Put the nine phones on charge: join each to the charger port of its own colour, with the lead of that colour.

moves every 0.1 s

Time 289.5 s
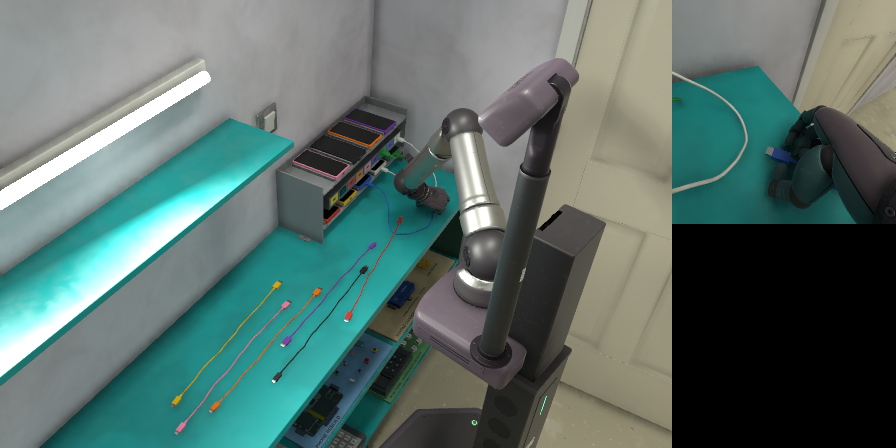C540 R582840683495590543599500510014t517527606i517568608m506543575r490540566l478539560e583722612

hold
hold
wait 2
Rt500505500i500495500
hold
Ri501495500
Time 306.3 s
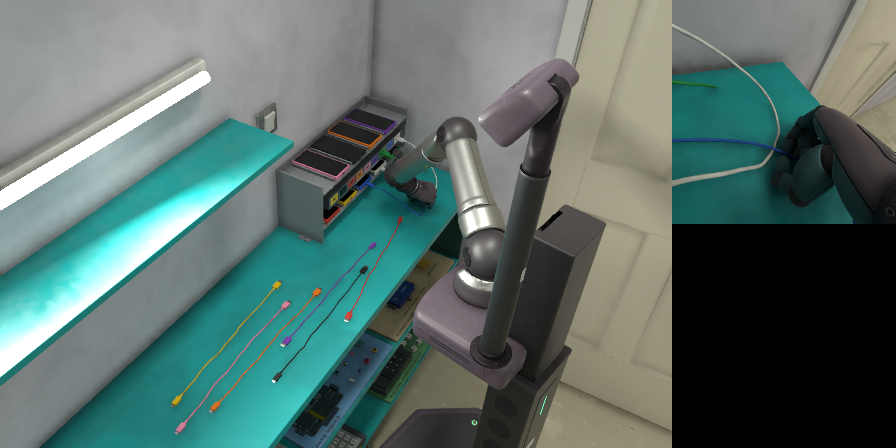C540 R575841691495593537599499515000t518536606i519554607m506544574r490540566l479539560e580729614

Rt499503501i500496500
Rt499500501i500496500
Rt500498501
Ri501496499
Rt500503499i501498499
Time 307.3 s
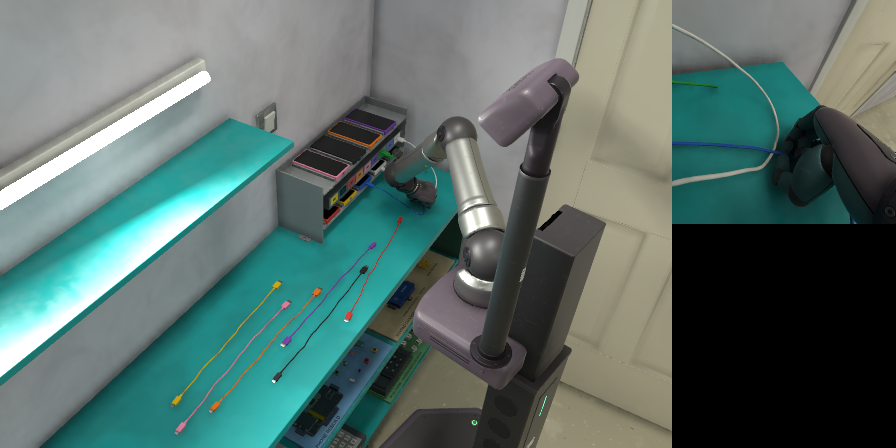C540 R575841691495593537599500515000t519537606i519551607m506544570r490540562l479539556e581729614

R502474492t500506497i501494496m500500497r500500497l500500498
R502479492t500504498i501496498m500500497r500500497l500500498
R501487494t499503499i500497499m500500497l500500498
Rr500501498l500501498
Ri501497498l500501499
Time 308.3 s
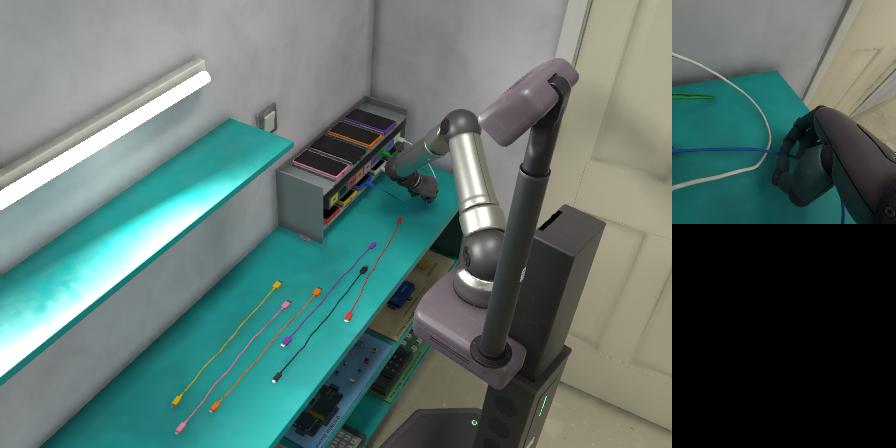C540 R575834689495593537599500515000t518537606i520551608m506544565r490542558l478541552e582723612

R503472492500501500500
R504459489
R504455488500502501500
R503454489
R502454490500502500500
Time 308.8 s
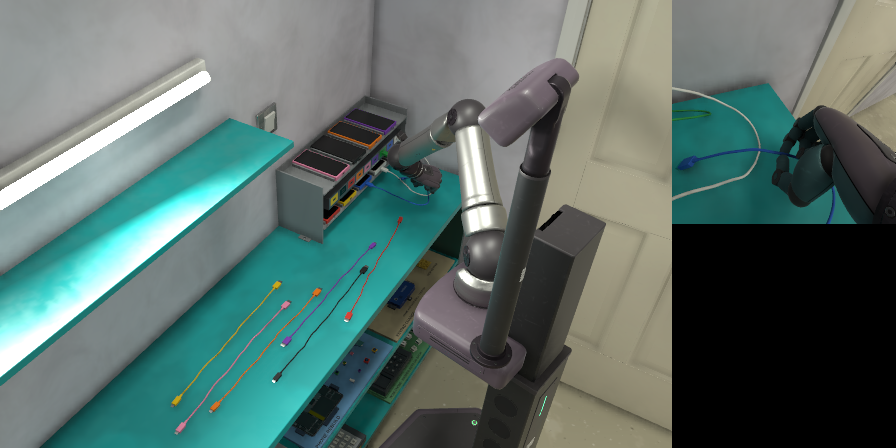C540 R576820686495593537599500514000t518537606i520551608m506544565r490542558l478541552e585712607

R502454491
R502454492500502500500
R503454492
R503455492500502500500
R503461486500504500500
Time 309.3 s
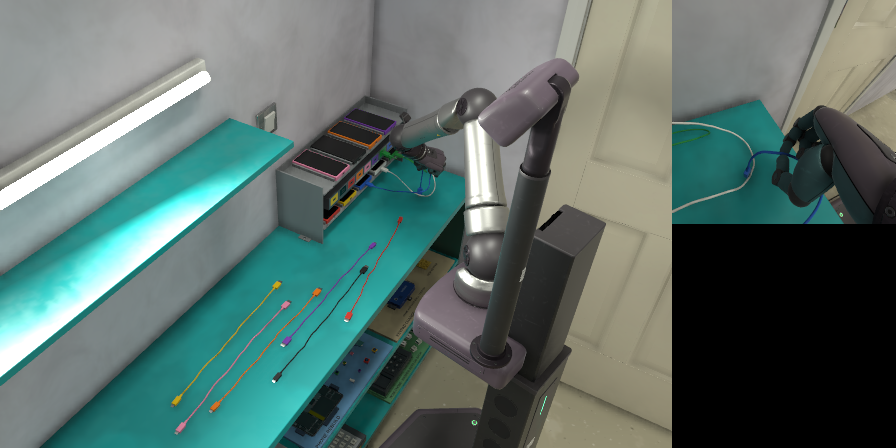C540 R577802683496593538599500511000t518537606i520551608m506544565r490542558l478541552e588700599

R504468481500506500500
R505479475500509500500
R505489472500510500500
R505499471500511500500
R504507471499511500500
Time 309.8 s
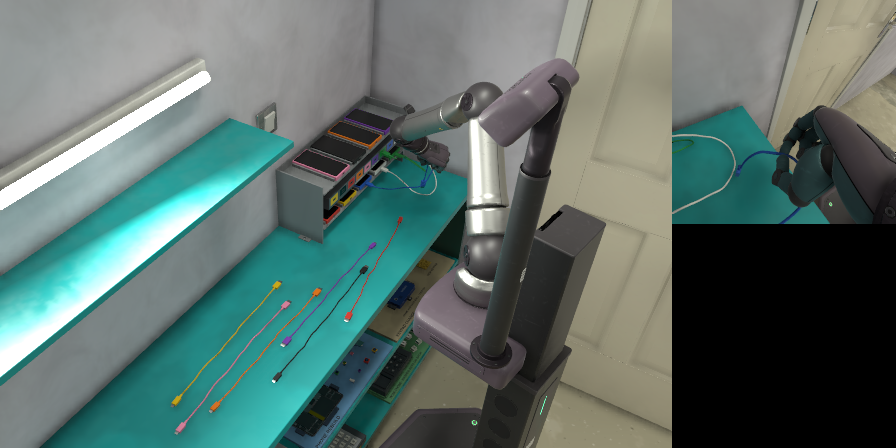C540 R578794674500592538600500500000t518537606i520551608m506544565r490542558l478541552e588693593

R504515475499510500500
R502522479
R501528483500505500500
R499530487500503500500
R498531487500503500500
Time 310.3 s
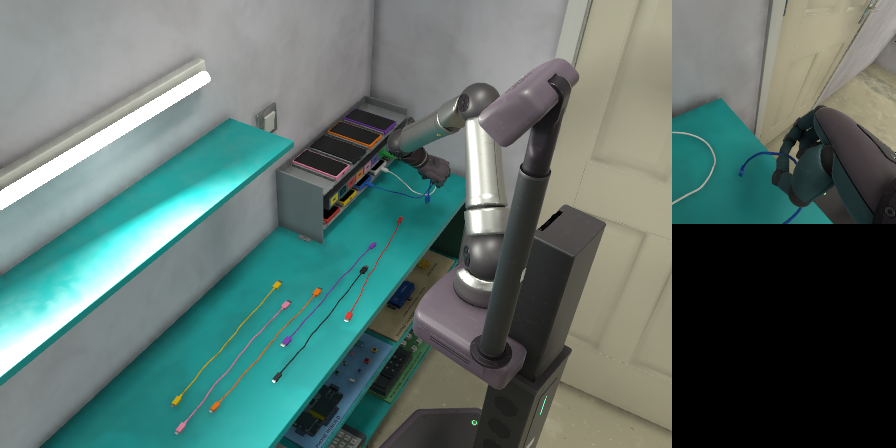C540 R579803666503593537600500490000t518537606i520551608m506544565r490542558l478541552e586695594

R497532486500503500500
R496531484500503500500
R495531482500503500500
R495530481500503500500
R495530480500503500500
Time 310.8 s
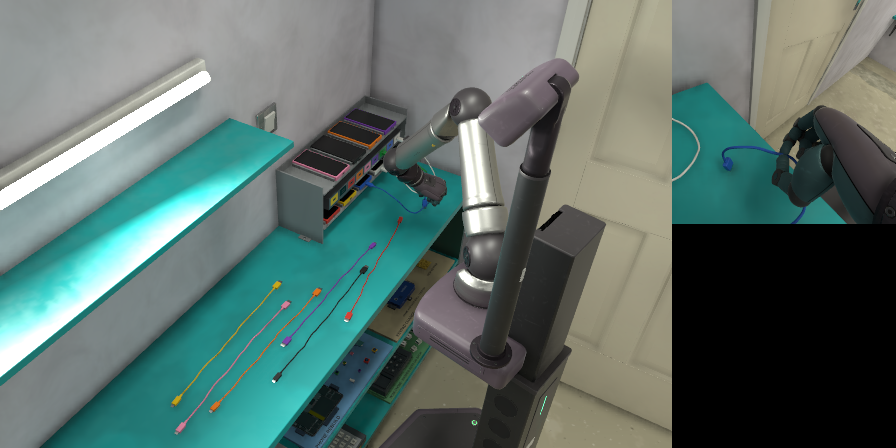C540 R577816660505593537599500486000t518537606i520551608m506544565r490542558l478541552e582701599

R494530480500503500500
R494530480500503500500
R494529482
R495528483500502500500
R496527484500502500500
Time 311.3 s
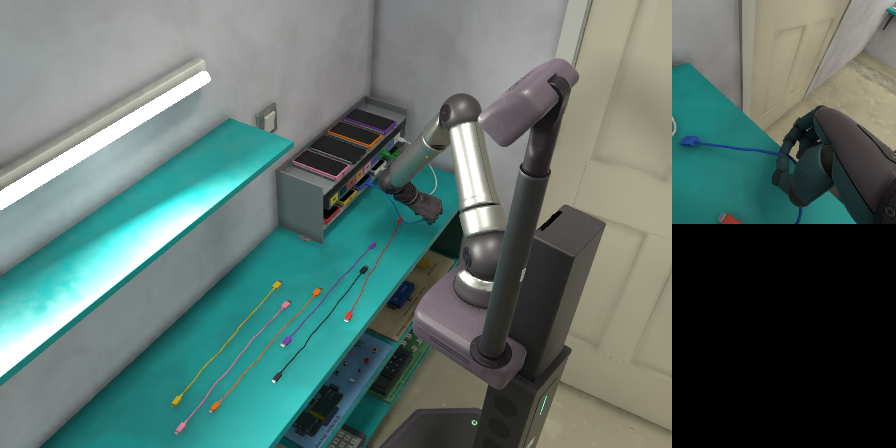C540 R575828652506593537599500483000t518537606i520551608m506544565r490542558l478541552e578707603

R496526485500503500500
R495526485500503500500
R495525487
R497518490
hold
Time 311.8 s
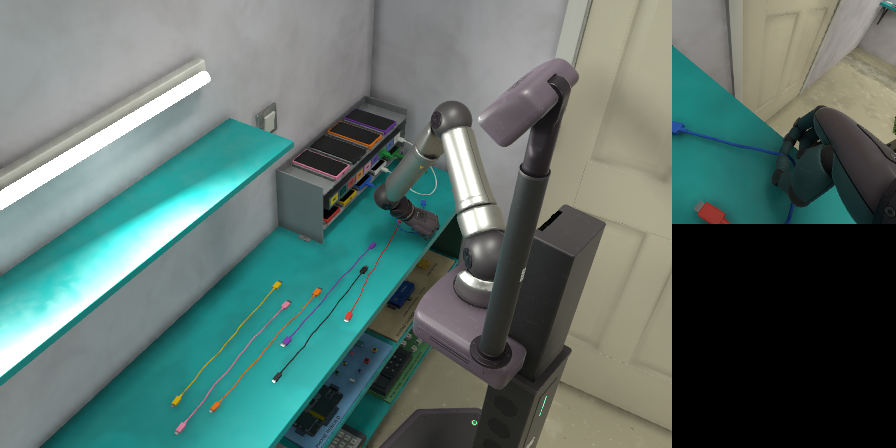C540 R573838647508593537598500480000t518537606i520551608m506544565r490542558l478541552e574714607

hold
hold
hold
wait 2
Rt499500499i499502499m500500502r500500502l501500502
Rt499493502i498511500m500500506l500500503
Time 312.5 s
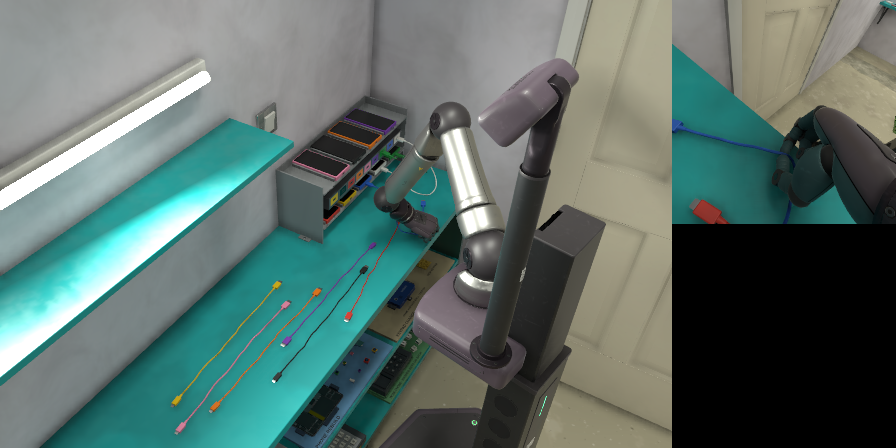C540 R573839647508593537598500480000t518537606i519553608m506544566r490542559l479541554e574714607

Rt499488501i498517500m500498505r500498506l500499503
Rt499489501i498515500m500500506l501497504
Ri499508500m500499503r500499505l501498503
Rt500498499m500501503l500500502
hold
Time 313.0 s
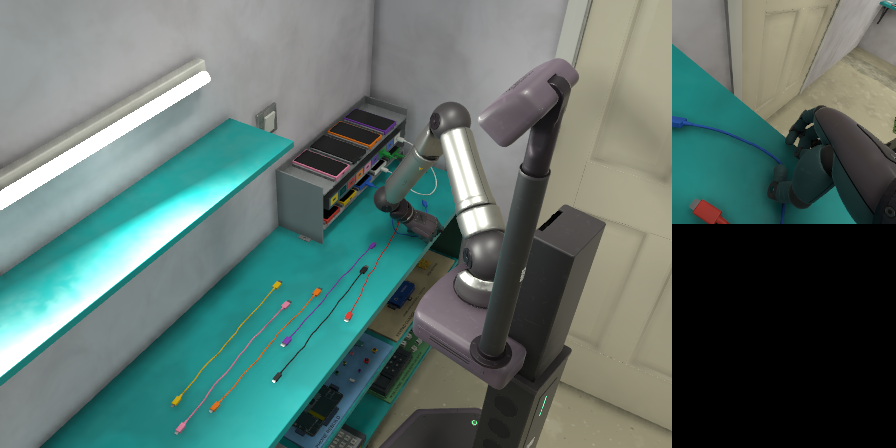C540 R573839647508593537598500480017t517525607i517569608m506543574r491540566l479539558e574714607

R500498499l500500501
R500489500l500500501
R501479502i500499500
R501474512501500500500t500503499i501497499m500500499r500500499
R501476523502498500500t500501500i500499500m500499500r499500500
